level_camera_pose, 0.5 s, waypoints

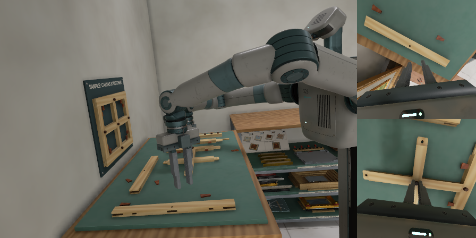R 11 422 1286, -1 100 0, 12 0 99, 12. L -25 340 776, 0 100 0, 86 0 51, 33. Base. Camera 1314, -2 17 98, 99 12 0
R503605572499600500512500599012 L494585444500600500586500551033 B500500500

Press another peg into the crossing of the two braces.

R503610571500600500512500599000
